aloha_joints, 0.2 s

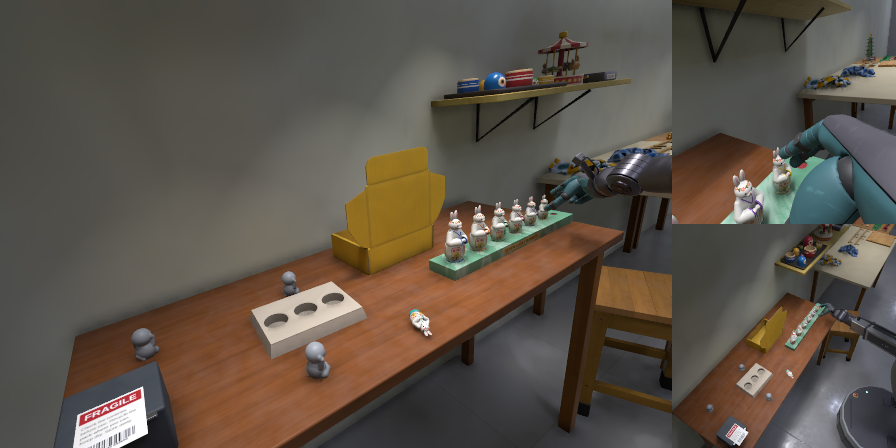R joints 40 80 88 -38 -20 96, 626 -499 113, 73 -16 -67, -7 -98 16, 74, tips 15 3 122, 23 92 122, 6 92 123, -9 31 79, -18 32 70. Torso joints 577. Base. Camera 527 562 415, 60 -73 -33, -79 -61 -10
[0.694, 1.395, 0.088, -0.658, -0.357, 1.671, 0.79, 0.015, 0.003, 0.122, 0.023, 0.092, 0.122, 0.006, 0.092, 0.123, -0.009, 0.031, 0.079, -0.018, 0.032, 0.070, 0.577, 0.000, 0.000, 0.000]

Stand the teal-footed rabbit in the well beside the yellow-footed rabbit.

[0.637, 1.434, 0.073, -0.449, -0.326, 1.252, 0.80, 0.015, 0.003, 0.122, 0.023, 0.092, 0.123, 0.006, 0.093, 0.123, -0.009, 0.031, 0.078, -0.018, 0.032, 0.071, 0.577, 0.000, 0.000, 0.000]
